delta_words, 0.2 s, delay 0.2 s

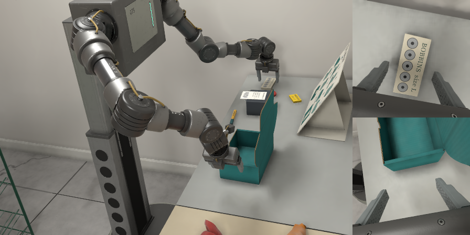R 68 907 1212, 20 87 46, 92 0 -39, 90. L 362 996 2041, 9 97 20, 90 1 -43, 82. Base. Camera 1031, -6 49 87, 99 12 0

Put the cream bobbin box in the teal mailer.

R right 1 L right 2 down 19 away 5 tipaway 0 B500500500
